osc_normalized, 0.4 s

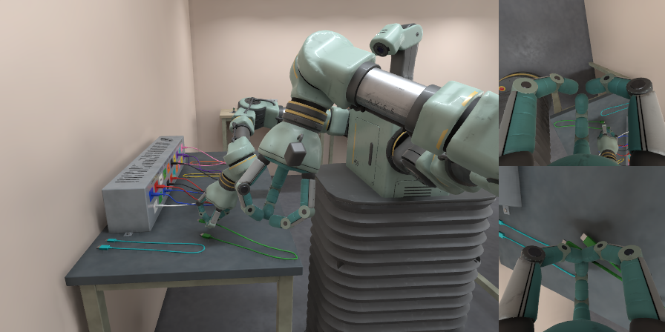R 553 -9 53, 44 -22 -87, -78 38 -49, 0, tips 0 -6 132, 7 3 132, -6 3 132. L 420 410 268, 35 13 -93, 87 32 38, 12, tips 0 14 132, 12 -7 132, -12 -7 133. Base. Camera 459 829 487, -4 -95 -30, -100 4 -2

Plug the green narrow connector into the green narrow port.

[0.105, -0.267, 0.359, -0.009, -0.033, 0.127, 0.76, 0.000, 0.000, 0.000, 0.000, 0.000, 0.000, 0.000, 0.000, 0.000, 0.000, 0.000, 0.000, 0.000, 0.000, 0.000, 0.82, 0.000, 0.000, 0.000, 0.000, 0.000, 0.000, 0.000, 0.000, 0.000, 0.000, 0.000, 0.000]
